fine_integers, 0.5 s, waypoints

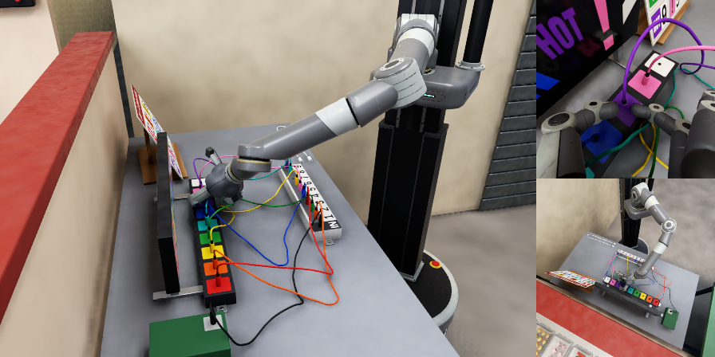R 631 -402 853, -8 -73 -68, -99 15 -5, 18, tips 0 -23 157, 30 123 158, 0 19 160, -30 124 157. Base. Camera 1479 369 1535, -74 -47 -48, -53 85 -1
63088,-40153,85331,15774,-18788,7367,1810,0,-2268,15721,3034,12311,15846,0,1873,15992,-3035,12448,15714,0,0,0

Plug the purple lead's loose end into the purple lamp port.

63171,-38741,88161,15774,-18717,7297,1690,0,-2128,15821,3034,12511,15646,0,1937,16029,-3034,12513,15712,-1,-1,-1
